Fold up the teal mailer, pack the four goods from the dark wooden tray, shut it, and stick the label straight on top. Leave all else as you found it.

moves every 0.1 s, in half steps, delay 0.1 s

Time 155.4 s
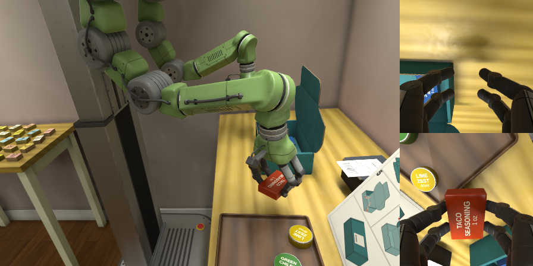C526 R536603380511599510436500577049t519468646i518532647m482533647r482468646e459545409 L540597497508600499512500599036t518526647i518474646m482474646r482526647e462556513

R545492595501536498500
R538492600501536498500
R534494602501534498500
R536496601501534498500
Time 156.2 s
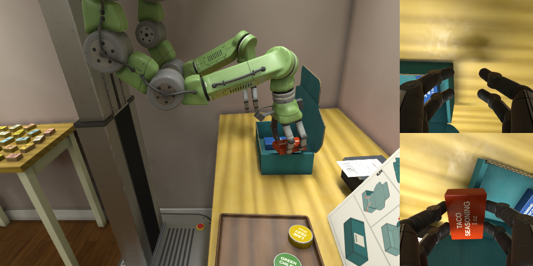C526 R555600422516599502484501599049t519468646i518532647m482532647r482468646e469547418 L540597497508600499512500599036t518526647i518474646m482474646r482526647e462556513

R532500592502532501500
R530510580500528500500
R519532552501518498500
R506554524
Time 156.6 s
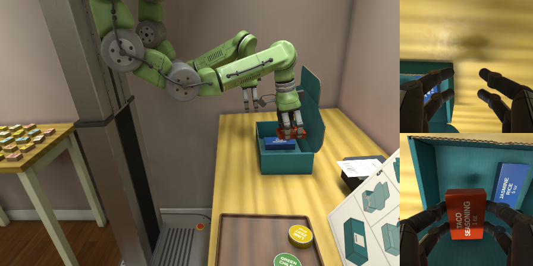C526 R563601442515599498508501600049t519468646i518532647m482532647r482468646e479544425 L540597497508600499512500599036t518526647i518474646m482474646r482526647e462556513

R499568504501502498500
R497572497
R497566495
R498554496
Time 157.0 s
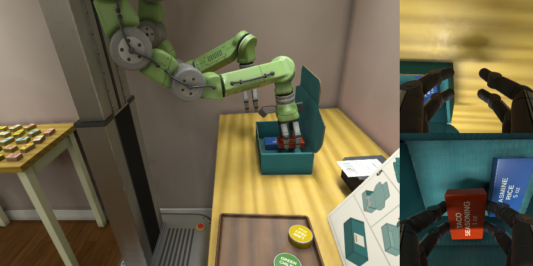C526 R564615446515599498512501599049t519468646i518532647m482532647r482468646e480546427 L539597497508600499512500599036t518526647i518474646m482474646r482526647e462556513

R497540497
R498526499501500498500
hold
R494510498
